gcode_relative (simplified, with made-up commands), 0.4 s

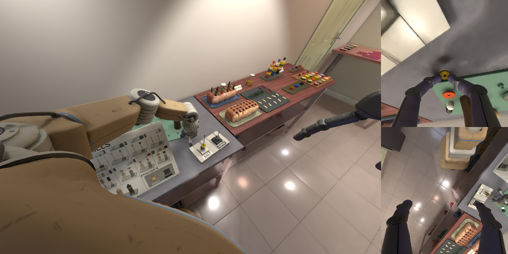R 375 -166 438, 0 0 -100, 0 100 0, 126, tips 0 -74 146, 0 74 147. L 512 300 19, 30 22 -93, -60 80 0, 11, tips 0 14 146, 0 -13 147. Base. Head 30 48. Camera 85 40 678, 58 33 -75, 50 -87 0

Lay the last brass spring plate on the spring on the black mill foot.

T1 G91 G1 X-0.2 Y-0.3 Z0.0
T2 G91 G1 X-0.3 Y-0.3 Z-0.1 A0.0 B0.0 C0.0 S0.0
T2 M100 (thumb) 0.0 -3.6 -1.4
T2 M100 (index) 0.0 6.1 -2.8
